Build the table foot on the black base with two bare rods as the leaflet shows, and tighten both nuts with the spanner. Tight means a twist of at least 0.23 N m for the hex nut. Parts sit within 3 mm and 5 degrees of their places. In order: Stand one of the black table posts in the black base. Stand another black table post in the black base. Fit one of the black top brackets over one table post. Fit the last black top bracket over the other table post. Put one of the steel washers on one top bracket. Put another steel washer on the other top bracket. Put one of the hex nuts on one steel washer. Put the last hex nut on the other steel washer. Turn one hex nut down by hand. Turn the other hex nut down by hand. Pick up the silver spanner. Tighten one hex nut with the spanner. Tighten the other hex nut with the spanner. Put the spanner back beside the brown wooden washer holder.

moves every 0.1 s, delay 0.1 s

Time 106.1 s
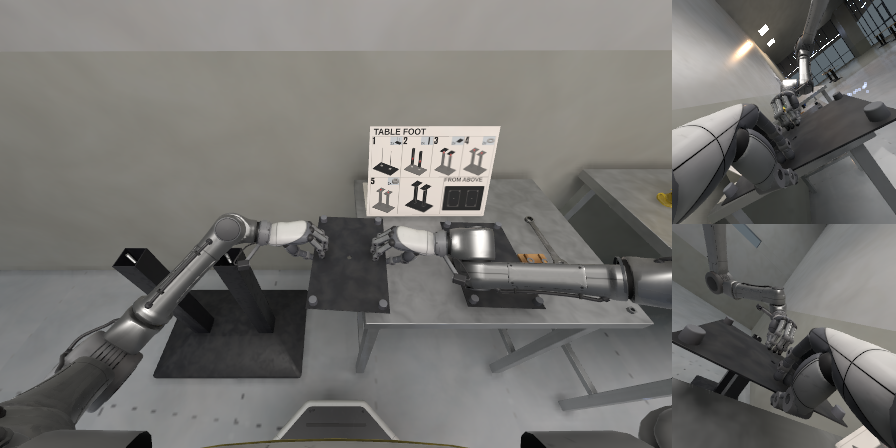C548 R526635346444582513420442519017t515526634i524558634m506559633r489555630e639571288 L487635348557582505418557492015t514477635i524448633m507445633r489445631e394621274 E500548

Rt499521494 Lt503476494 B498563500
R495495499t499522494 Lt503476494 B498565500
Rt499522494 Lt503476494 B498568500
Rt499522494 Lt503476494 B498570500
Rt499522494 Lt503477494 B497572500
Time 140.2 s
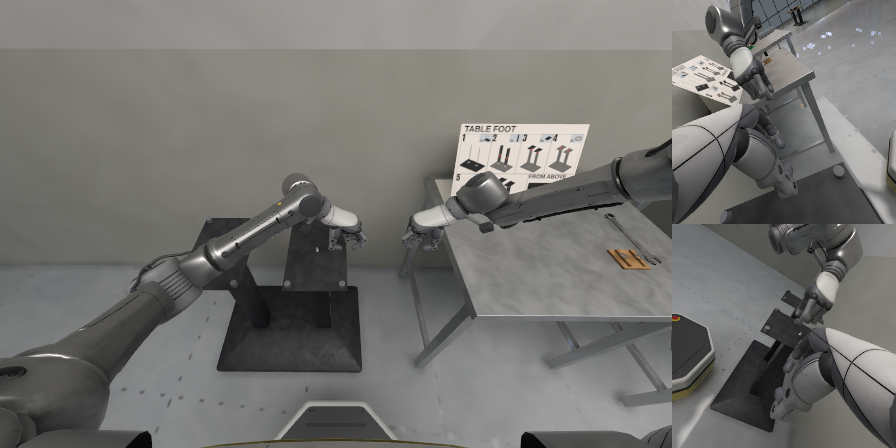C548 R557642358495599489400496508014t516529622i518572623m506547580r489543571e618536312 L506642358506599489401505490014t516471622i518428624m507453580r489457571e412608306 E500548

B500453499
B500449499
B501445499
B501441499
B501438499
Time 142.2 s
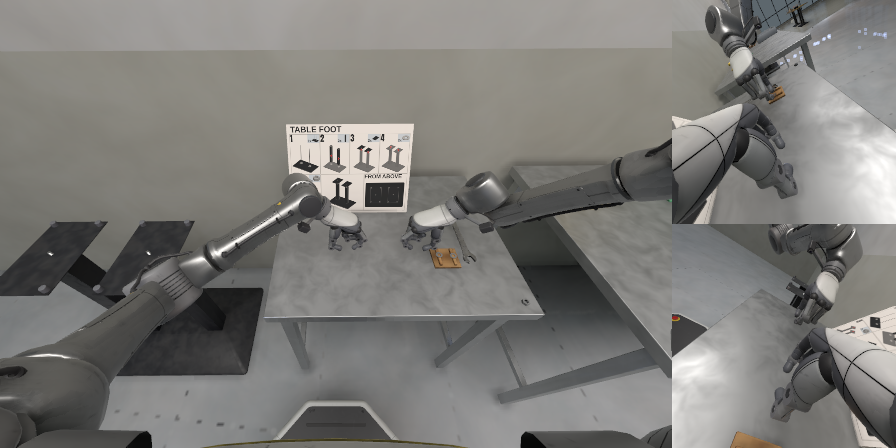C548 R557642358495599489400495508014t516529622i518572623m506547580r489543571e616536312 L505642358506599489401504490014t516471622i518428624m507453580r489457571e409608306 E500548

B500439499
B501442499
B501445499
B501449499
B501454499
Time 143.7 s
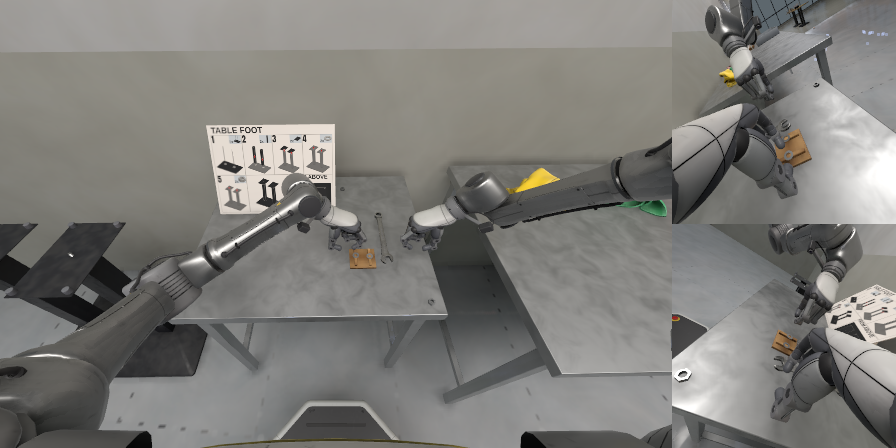C548 R556642358495599489400495508014t516529622i518572623m506547580r489543571e619535312 L505642358505599489401504490014t516471622i518428624m507453580r489457571e412608306 E500548

R498499502 L509505503
R498499504500499500500 L519511507
R499499504 L519515506
R499499502 L511516504
R498498500 L504510501
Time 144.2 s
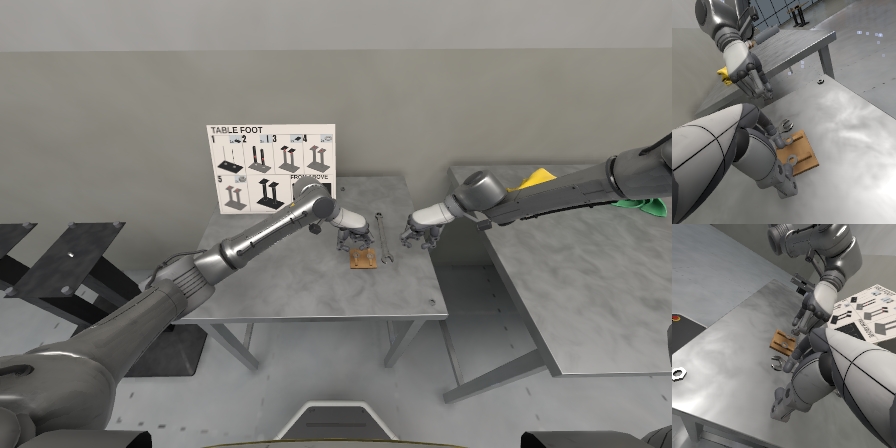C548 R556642360495599489400495507014t516529622i518572623m506547580r489543571e618536313 L512648361505599488401504490014t516471622i518428624m507453580r489457571e419608307 E500548

L500503499
hold
hold
L500505498
L500510498
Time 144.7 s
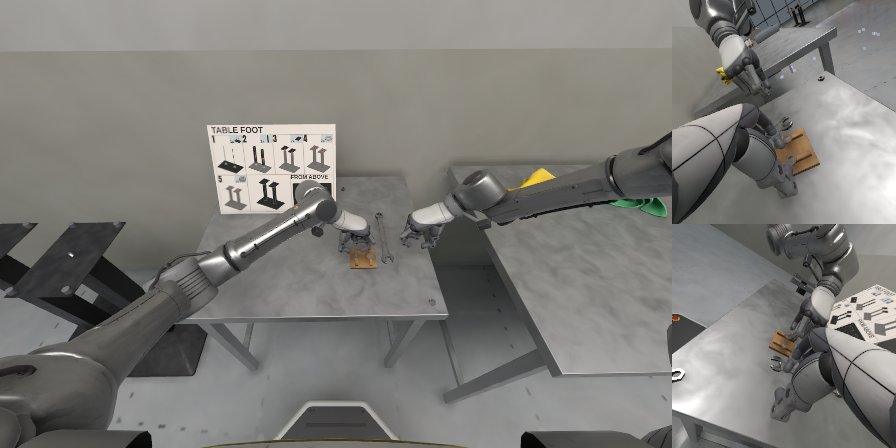C548 R556642360495599489400496507014t516529622i518572623m506547580r489543571e618536313 L513650361506599489401504490014t516471622i518428624m507453580r489457571e421609307 E500548

L499510498
L499506498
hold
L499500499
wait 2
Lt500499500i500502500
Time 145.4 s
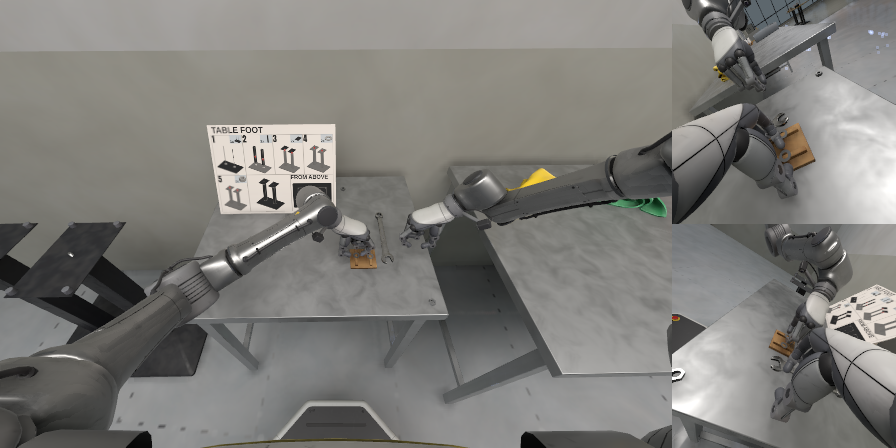C548 R556642360495599489400496507014t516529622i518572623m506547580r489543571e618536313 L513654360506599489401504490014t516471622i518428624m507453580r489457571e421611306 E500548

Lt501496500i501505500
hold
Lt500496500i500505500
Lt501496500i500505500
Li500505500
Lt500501500i500501499
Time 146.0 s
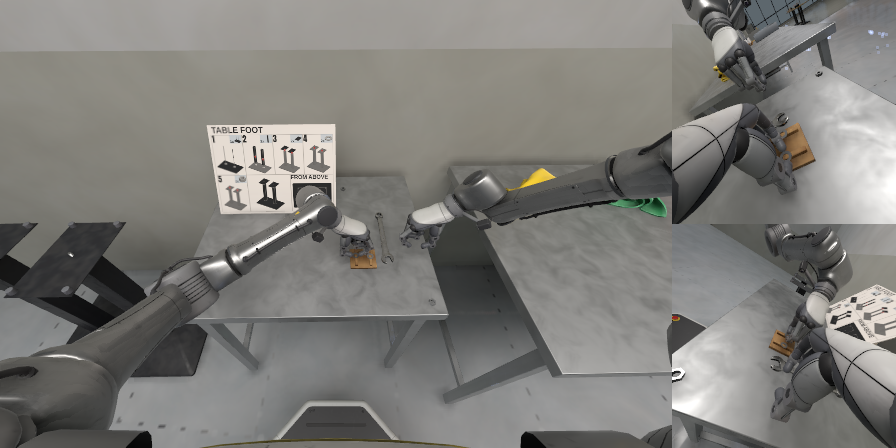C548 R556642360495599489400496507014t516529622i518572623m506547580r489543571e618536313 L513654360506599489401504490006t517466622i518434624m507453580r489457571e421611306 E500548

Lt500498499i501503498m500500499r500500498
Lm500500497r500500497
Lr500500497
L499499499i500501500m500500497r500500497
L499495499t500498500m500500497r500499498
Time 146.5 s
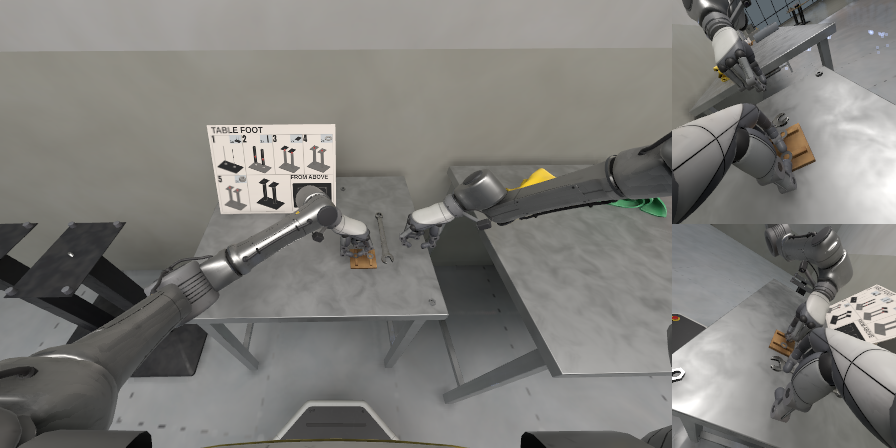C548 R556642360495599489400496507014t516529622i518572623m506547580r489543571e618536313 L513654360506599489401504490004t517465621i519436623m507453577r489457569e421611306 E500548

R498499499 L497491500500499500500r500499498
R493500499 L488490504500498500500i500501500m500499498
R486500499 L477491509500497500500t500499500i500502500
R480500499 L467494513500496500500t500501501i500500501m500500506r500501505
R485499499 L475497510t500497501i500503501
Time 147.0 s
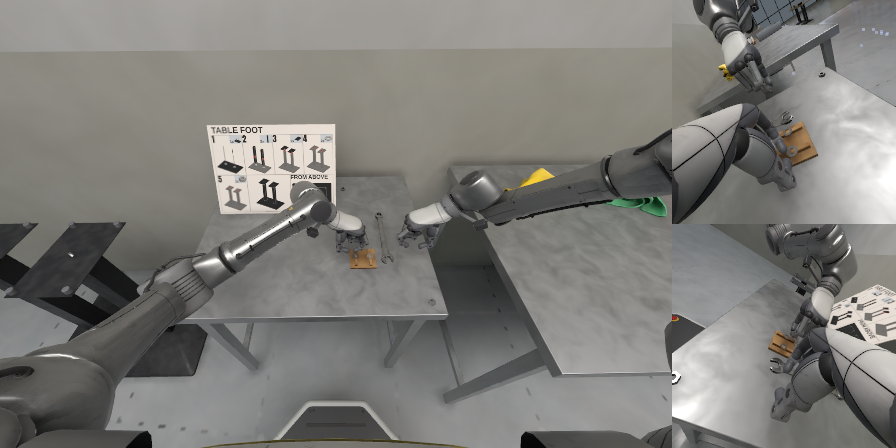C548 R553643360495599489400495507014t516529622i518572623m506547580r489543571e617536314 L508650363506599489401504487002t517463621i519437623m507453574r489456566e417609306 E500548

R494499499500500500500 L490499503i500504501
Lt501496500i500505500
Lt501495500i501505499
Lt501495500
Lt501495500i500503500
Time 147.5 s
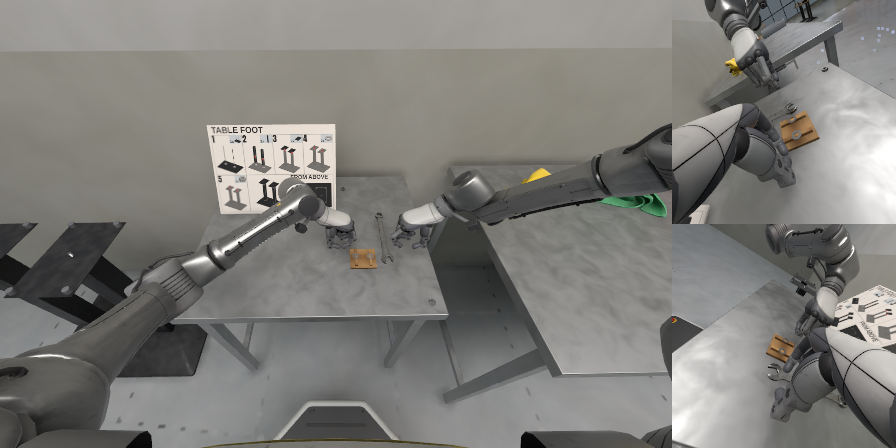C548 R550643360495599489400495507014t516529622i518572623m506547580r489543571e615536315 L502650365506599489401504485000t518459622i519442624m507453580r489457571e414608306 E500548

L500499498t500502500i499496500
L504499496t499506500i499492500
L509499494500501500500t499510500i499490500
L513499493500502500500t498511500i498489500
L515498492500502500500t499509500i499492500
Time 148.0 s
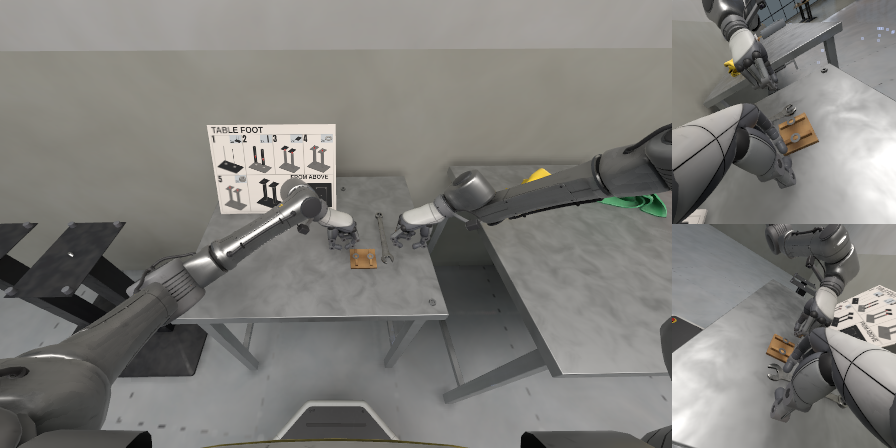C548 R550643360495599489400495507014t516529622i518572623m506547580r489543571e616537315 L504650364506599489401504485002t518462623i519436624m507453580r489457571e415609306 E500548

L514498492500502499500
L513498493
L510499494500501500500
L507499495500501500500
hold
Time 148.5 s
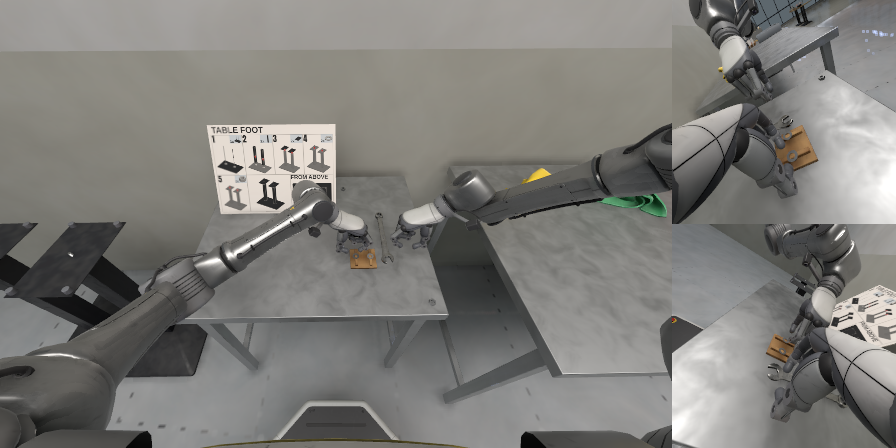C548 R550643360495599489400495507014t516529622i518572623m506547580r489543571e615537315 L511650361506599488401504488014t516471623i518428624m507453580r489457571e419609307 E500548

hold
L499499499
hold
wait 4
L499505498
L499511497
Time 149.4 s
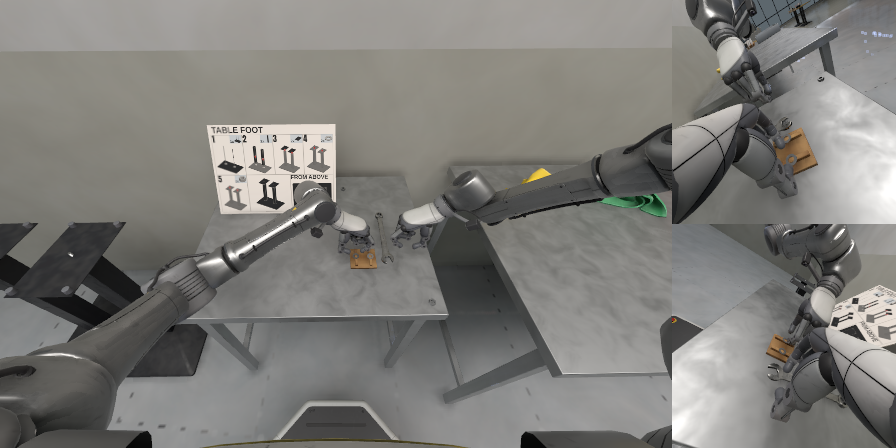C548 R550643360495599489400495507014t516529622i518572623m506547580r489543571e615537315 L512650360506599488401505489015t516471623i518428624m507453580r489457571e420609307 E500548

L500511498
L500507499
hold
hold
hold
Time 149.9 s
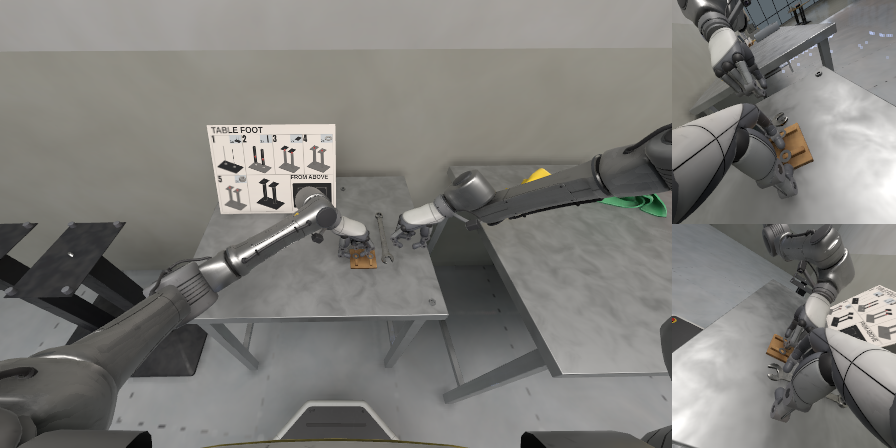C548 R550643360495599489400495507014t516529622i518572623m506547580r489543571e615537315 L512654360506599488401505489015t516471623i518428624m507453580r489457571e421611305 E500548

Lt501496500i500504500
Lt501494500i500506500
hold
Lt501494500i501506500
Lt501494500i501506500
Lt500499499i500502499
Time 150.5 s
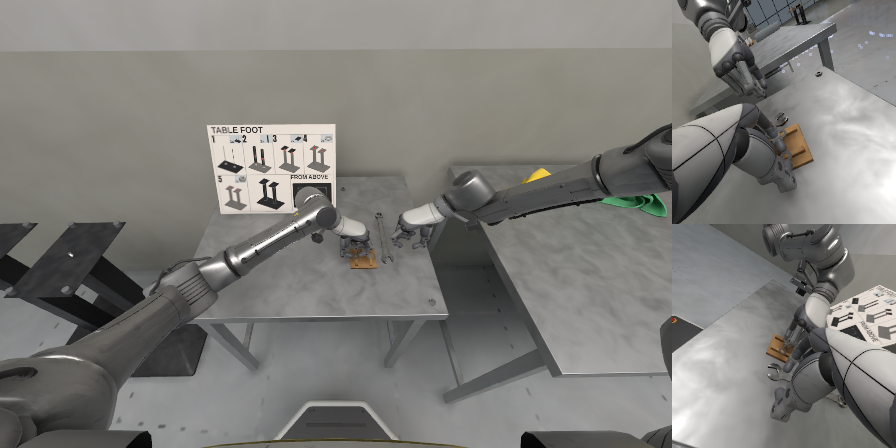C548 R550643360495599489400495507014t516529622i518572623m506547580r489543571e615537315 L512654360506599488401505489005t517465623i518434625m507453580r489457571e421611305 E500548

Lt500497499i500503498m500500498r500500499
Lm500500497r500500497
Lt501496499i501504499m500500496
Lm500500497r500500497
hold
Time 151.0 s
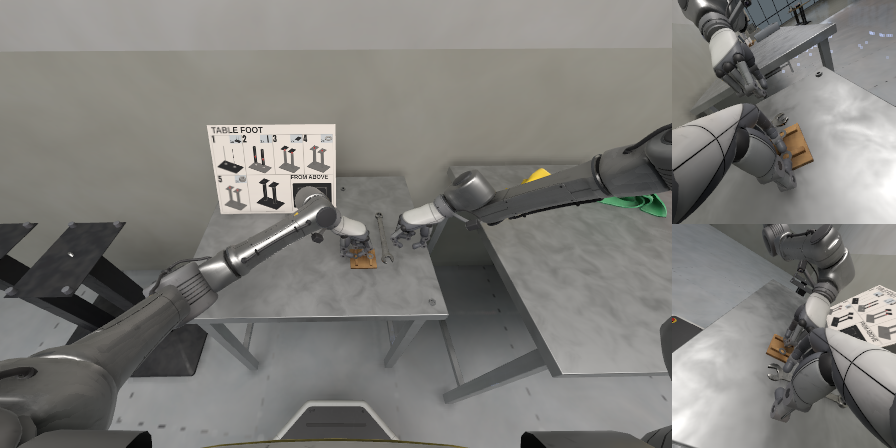C548 R550643360495599489400495507014t516529622i518572623m506547580r489543571e615537315 L512654360506599488401505489003t517464622i519435624m507453576r489457568e421611306 E500548

Lm500500498r500499498
hold
L499500499
L499497499
L499494499
R498499499 L498490499
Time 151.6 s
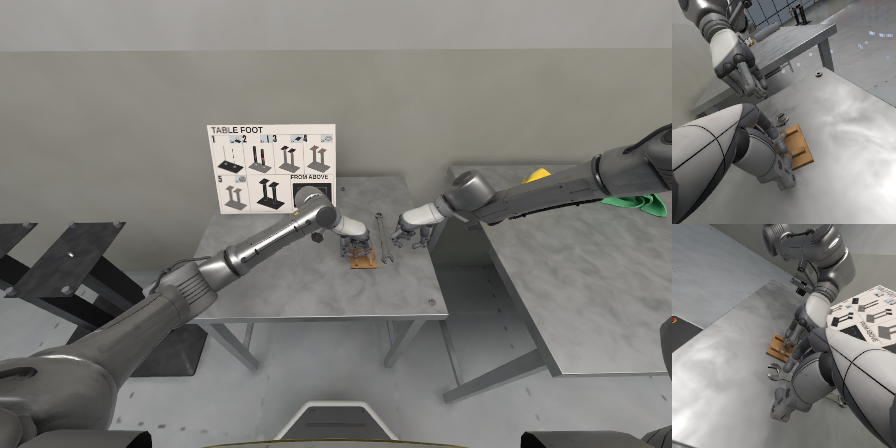C548 R550643360495599489400495507014t516529622i518572623m506547580r489543571e615537315 L512654360506599488401505489001t518462622i519437624m507453574r489456566e421611306 E500548

R495499499 L491490502501499500500
R490499499 L479492508500498500500
R485500499 L468495513500496500500
R481500499 L460497517500495500500
R480500499 L458497518500495500500
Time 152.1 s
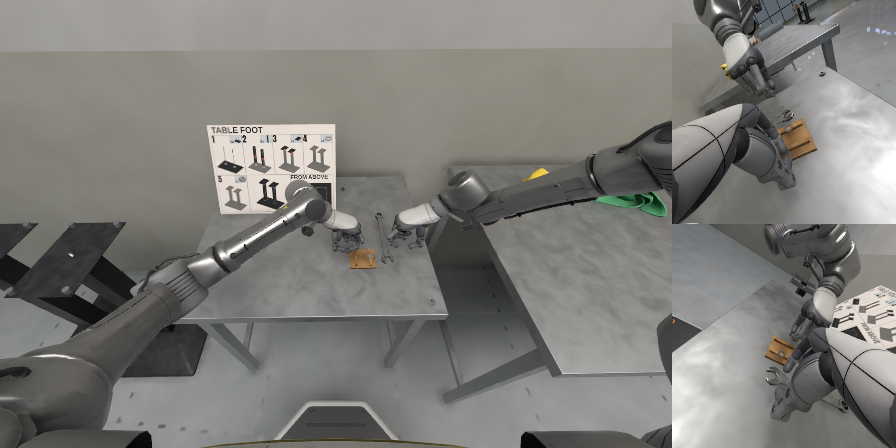C548 R546643360495599489400495507014t516529622i518572623m506547580r489543571e613537317 L504650363506599489401505485001t518462622i519437624m507453574r489456566e415609306 E500548

R480500499 L457497518500495500500
R480501499 L458497517500495500500
R480500499 L457497518500495500500
R480500499 L457497518500495500500
R480500499 L458496518500494500500
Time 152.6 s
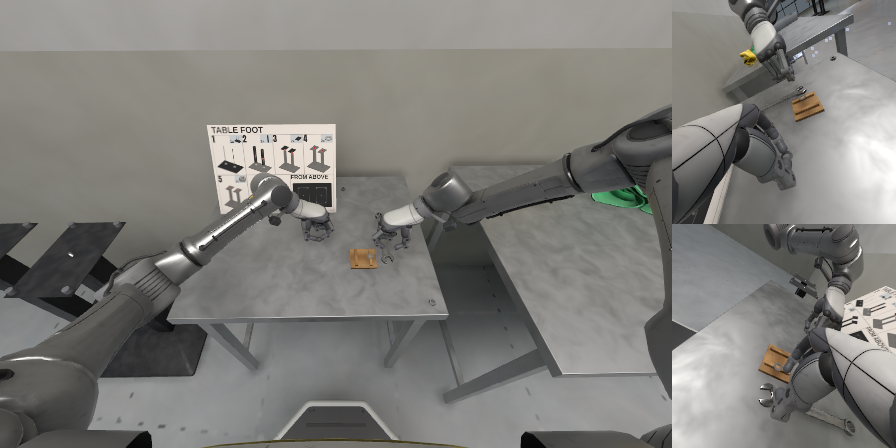C548 R536644360495599488400496507014t516529622i518572623m506547580r489543571e608538321 L482649373508599490403505476001t518462622i519437624m507453574r489456566e403605303 E500548

R480500499 L458496518500494501500
R481500499 L458497518500495501500
R484506499500500500500 L464497515500496500500
R489515499 L476498510500497500500
R495516499 L487498505
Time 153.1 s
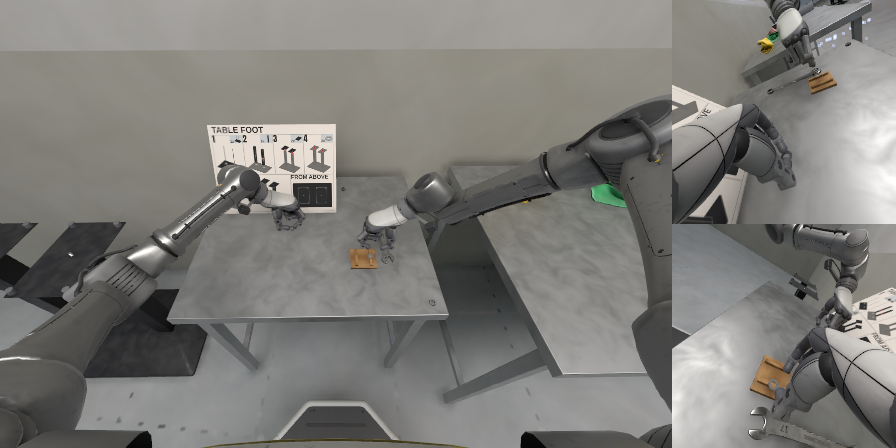C548 R526645360495599488400496507014t516529622i518572623m506547580r489543571e603540324 L460647383509599490406505467001t518462622i519437624m507453574r489456566e395600303 E500548

hold
R500501499 L500499499
R500499498
hold
hold
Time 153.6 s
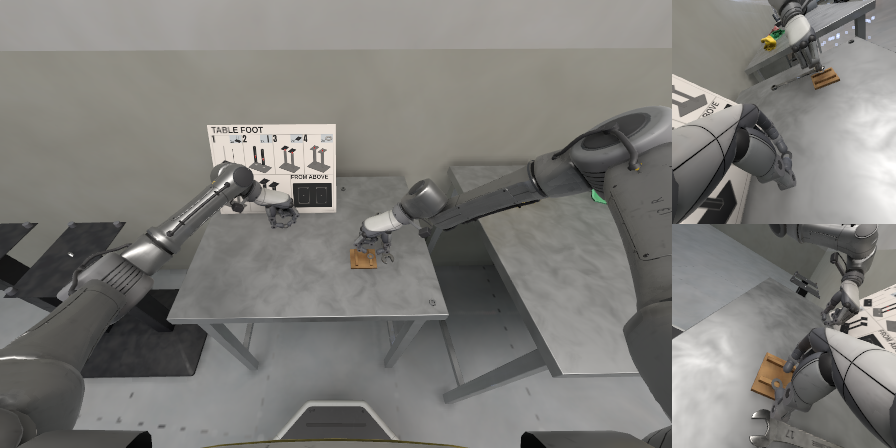C548 R524650360495599488400496507014t516529622i518572623m506547580r489543571e601544325 L456647384508599490406505466001t518462622i519437624m507453574r489456566e394600303 E500548

hold
L501499499
hold
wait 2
R500505499
R499511498
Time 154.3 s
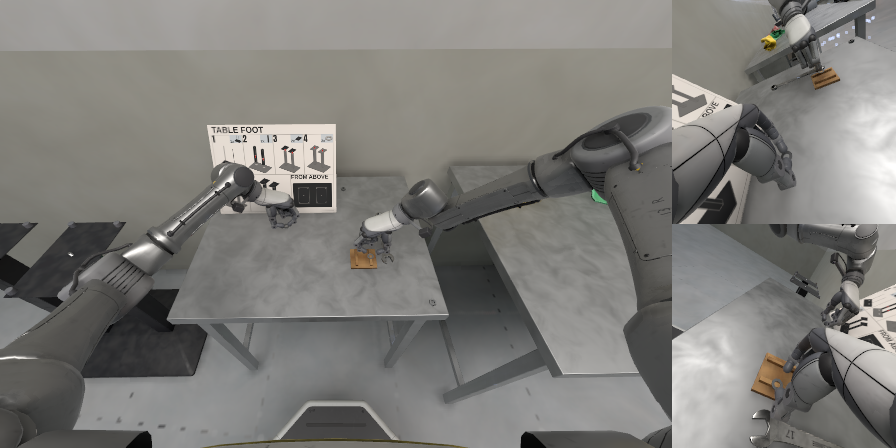C548 R524650360495599488400496507014t516529622i518572623m506547580r489543571e601544325 L457647384508599490406505466001t518462622i519437624m507453574r489456566e394600303 E500548

R499510498
R500506498
R500503499
hold
R500499499
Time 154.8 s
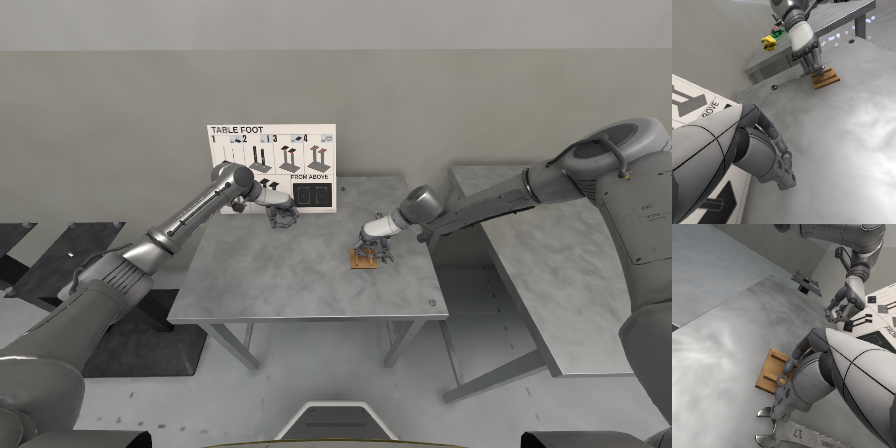C548 R524654360495599488400496507014t516529622i518572623m506547580r489543571e601547325 L457647384508599490406505466001t518462622i519437624m507453574r489456566e394600303 E500548

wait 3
Rt500504500i500497500
Rt501505500i501495500
Rt501505500
Rt501506500i501495500
Rt501505500i500495500
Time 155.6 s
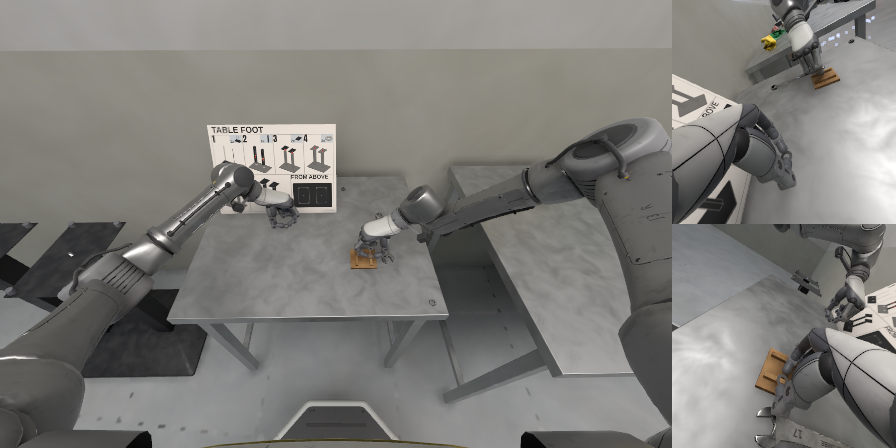C548 R524654360495599488400496507008t517534622i518569624m506547580r489543571e601547325 L457647384508599490406505465001t518462622i519437624m507453574r489456566e394600303 E500548

Rt500501500i499500500
Rt500503499i500498499m500500498r500500499
Rm500500497r500500497
Rt500504499i500496499m500500496r500500497
Rm500500497r500500497
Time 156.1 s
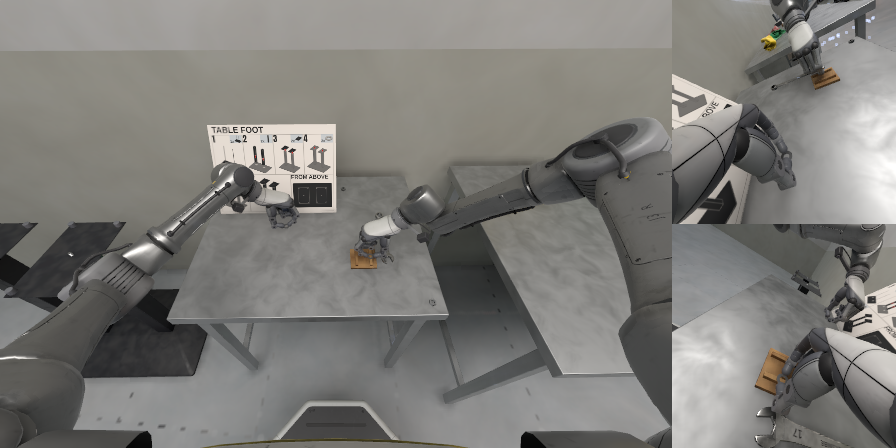C548 R524654360495599488400496507004t517537622i518567624m507547578r489543569e601547325 L457647385508599490406505465001t518462622i519437624m507453574r489456566e394600303 E500548

Rt500503499i501497499m500500497r500501497
Rt500503499
R500499499
R500496499
R501492500
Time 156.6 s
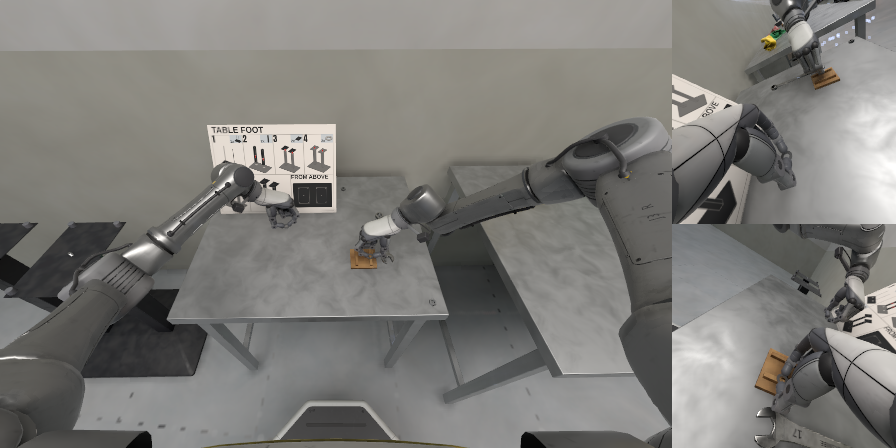C548 R524654360495599488400496507002t518538622i519566623m507547574r489544566e601547325 L457647385508599490406505465001t518462622i519437624m507453574r489456566e394600303 E500548

R502489502500501500500t500502499m500500499
R507489510500504500500i500498499
R515491523500508500500
R522493534500511500500
R525494540500513500500
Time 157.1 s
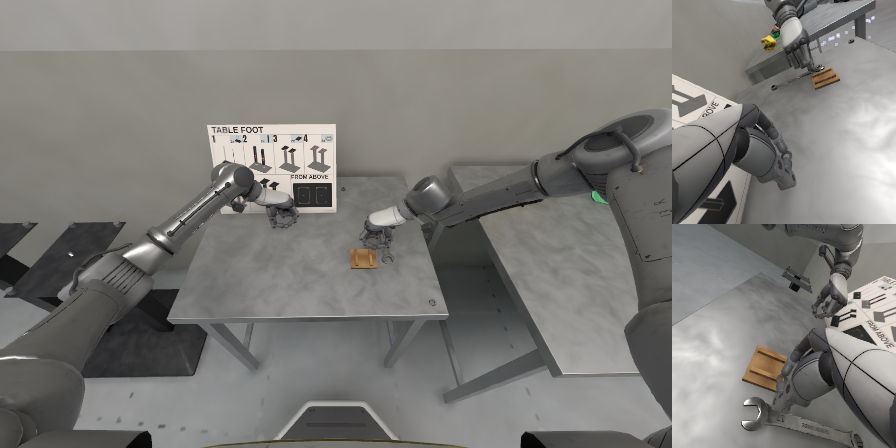C548 R529649367494599489401496515002t518538622i519565623m507547574r489544566e602544324 L457647385508599490406505466001t518462622i519437624m507453574r489456566e394600303 E500548

R525495539500513500500
R522495534501511500500
R516496524501508500500
R507497510
hold
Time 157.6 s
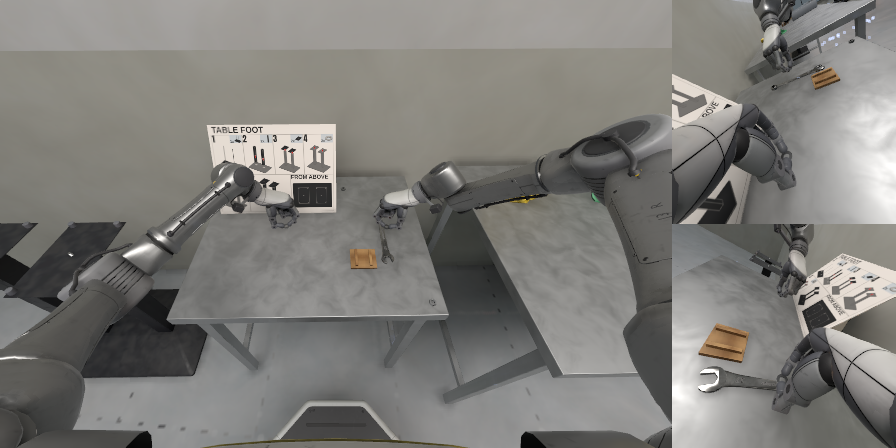C548 R539647385491599490406495534002t518538622i519565623m507547573r489544566e602546324 L457647384508599490406505465001t518462622i519437624m507453574r489456566e394600303 E500548

R500499499
hold
B500501500
B500504500
B500509500
B500514500
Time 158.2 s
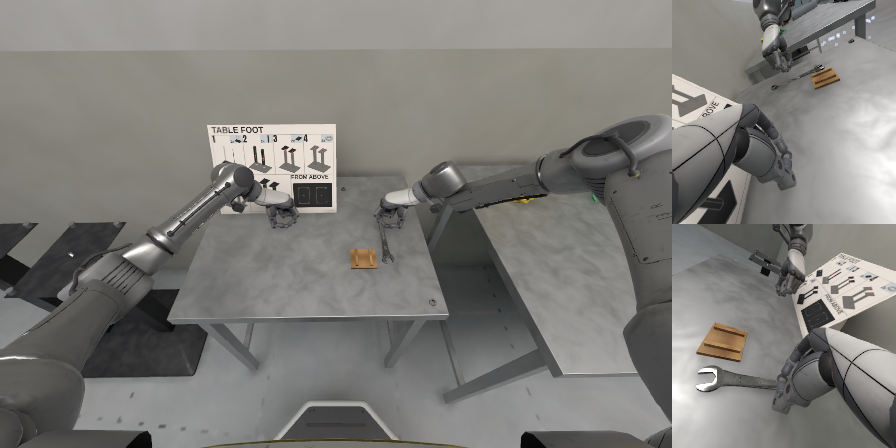C548 R539647385491599490406495534002t518538622i519565623m507547573r489544566e602546324 L456647384508599490406504465001t518462622i519437624m507453574r489456566e393600303 E500548

B500518500
B500523501
B500527501
B499532501
B499536501
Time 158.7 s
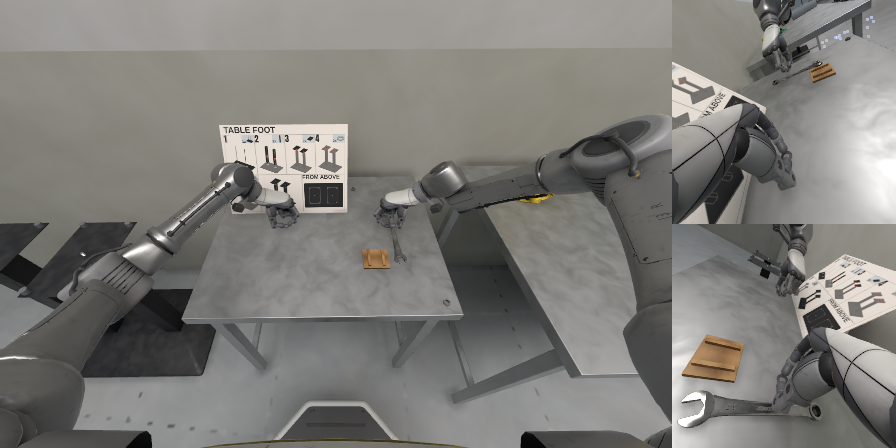C548 R539647385491599490406495534002t518538622i519565623m507547573r489544566e602546324 L456647384508599490406504465001t518462622i519437624m507453574r489456566e393600303 E500548

B500540500
L499499499 B500544501
B499548501
B499552501
B500555501
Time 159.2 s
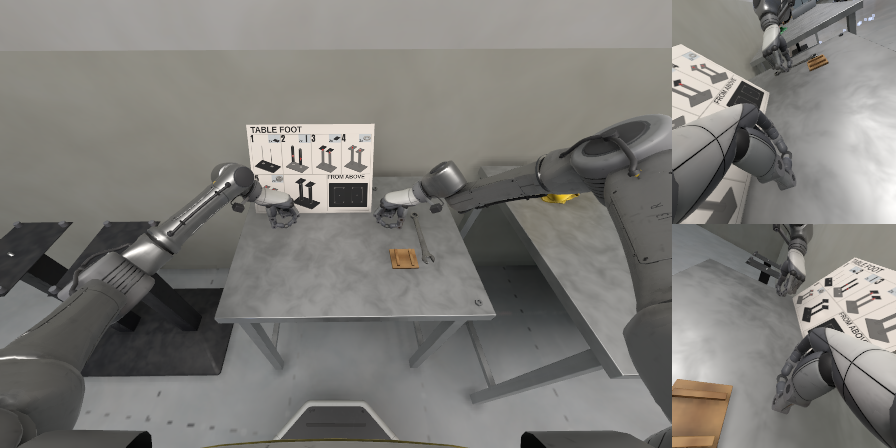C548 R539647385491599490406495534002t518538622i519565623m507547573r489544566e602546324 L456647384508599490406504465001t518462622i519437624m507453574r489456566e394599303 E500548

B500558501
B499561501
B499564501
B499566502
B500568502
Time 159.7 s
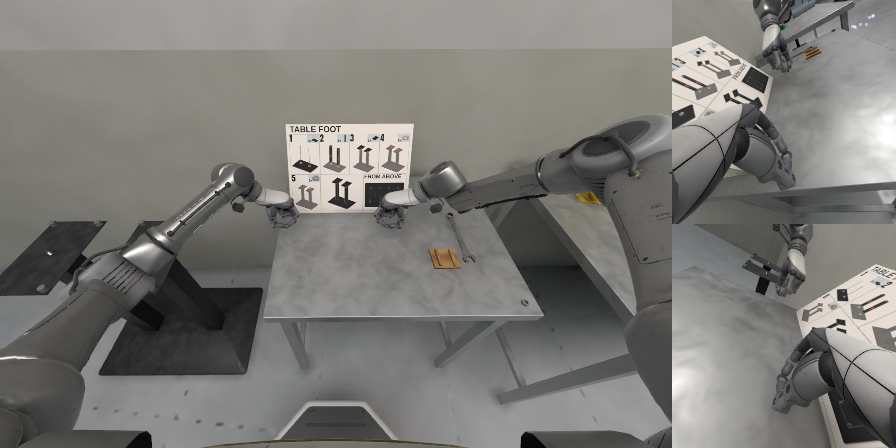C548 R539647385491599490406495534002t518538622i519565623m507547573r489544566e602546324 L456647384508599490406504466001t518462622i519437624m507453574r489456566e394599303 E500548

B500570502
B499572501
R499499499 B499573501
B499574502
B499575502
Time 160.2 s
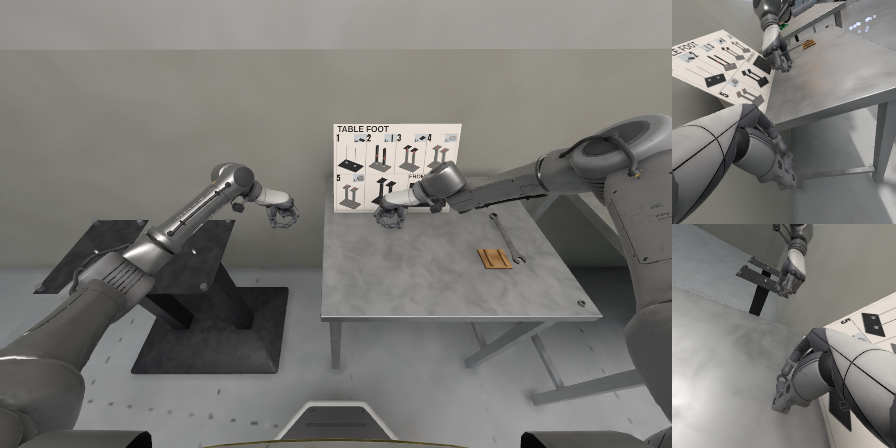C548 R539647385491599490406495534002t518538622i519565623m507547573r489544566e602546324 L457647384508599490406504466001t518462622i519437624m507453574r489456566e394599303 E500548

B499575501
B500576501
B499576502
B499575502
B499574502
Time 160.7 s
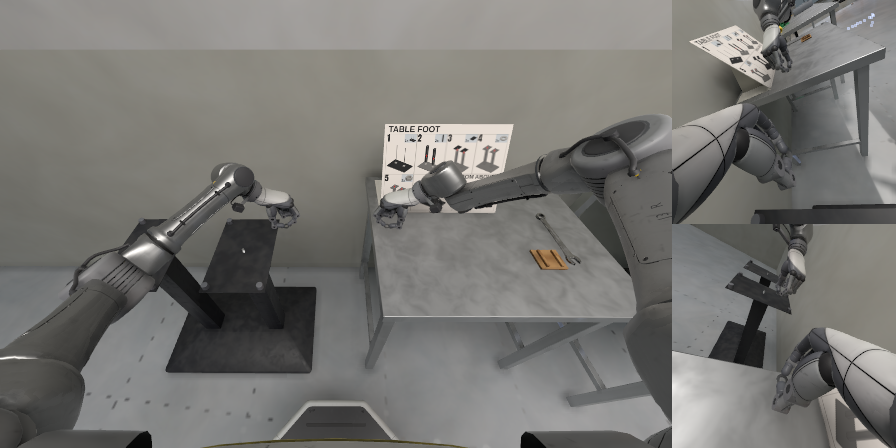C548 R539647385491599490406495534002t518538622i519565623m507547573r489544566e602546324 L457647384508599490406504465001t518462622i519437624m507453574r489456566e394599303 E500548

B499573501
B499571501
B500569502
B500569502
B499567501
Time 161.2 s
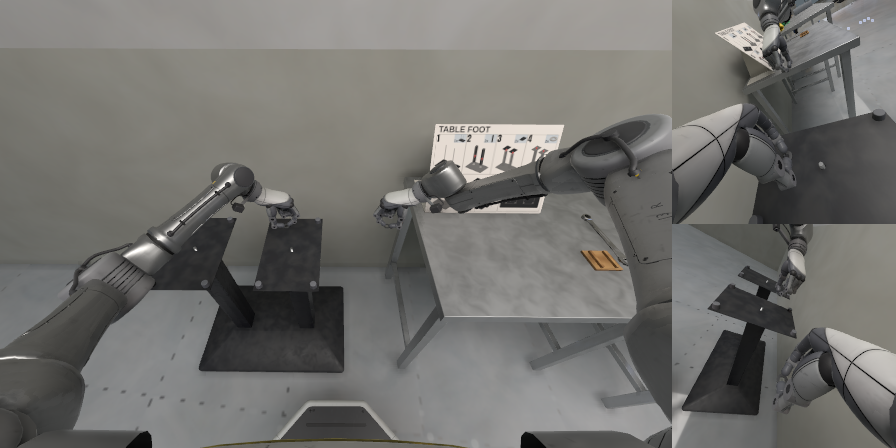C548 R539647385492599490406495534002t518538622i519565623m507547573r489544566e603546324 L457647385508599490406505465001t518462622i519437624m507453574r489456566e394600303 E500548

B499563501
B500561501
B500558501
B499555501
B499552501
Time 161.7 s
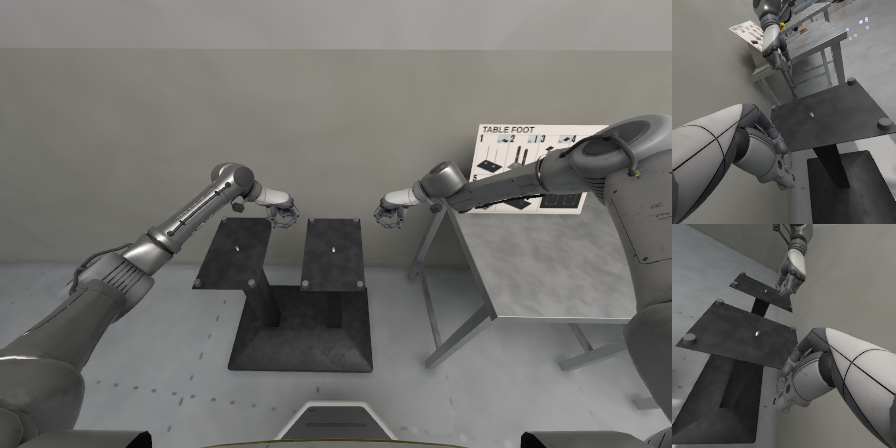C548 R539647385492599490406495534002t518538622i519565623m507547573r489544566e603546324 L457647385508599490406505465001t518462622i519437624m507453574r489456566e394600303 E500548

B500548501
B500544501
B499540501
B499536501
B500532501
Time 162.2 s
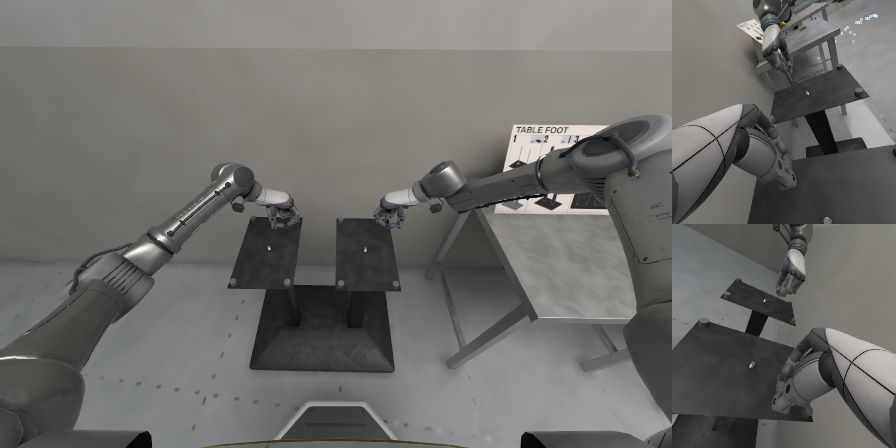C548 R540647385492599490406496534002t518538622i519565623m507547573r489544566e603546324 L457647384509599490406505465001t518462622i519437624m507453574r489456566e394600303 E500548

B500528501
B500523500
B500518500
B500514500
B500509500
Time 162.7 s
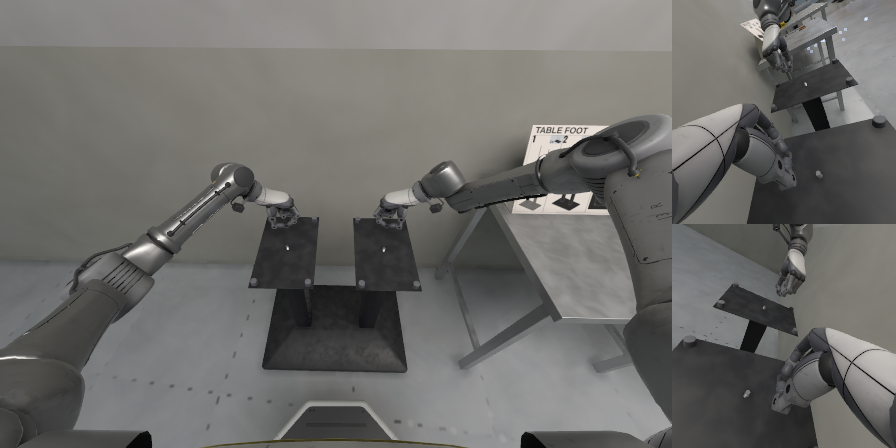C548 R540647385492599490406496534002t518538622i519565623m507547573r489544566e603546324 L457647384509599490406505466001t518462622i519437624m507453574r489456566e395600303 E500548

B500504500
hold
hold
hold
hold
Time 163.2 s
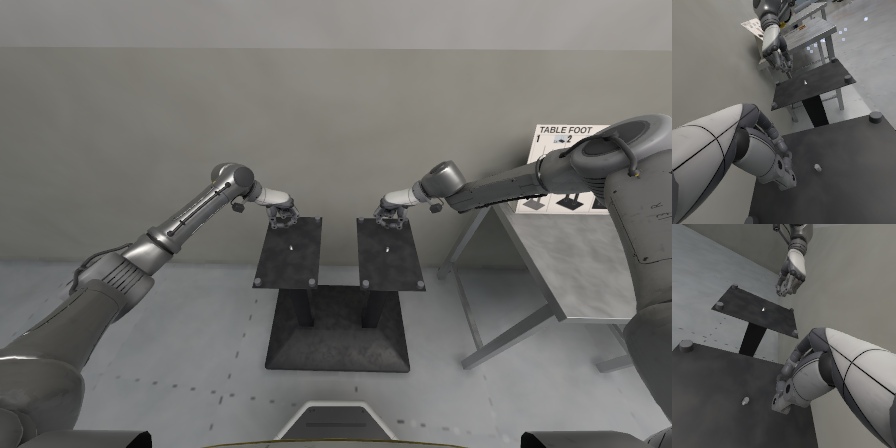C548 R539647385492599490406495534002t518538622i519565623m507547573r489544566e602546324 L457647384508599490406505465001t518462622i519437624m507453574r489456566e394600303 E500548

R501508492 L501508493
R503518485500501500500 L503518487
R505523481 L504523485500501500500
R505523482500501500500 L504523485
R503523485 L502522488
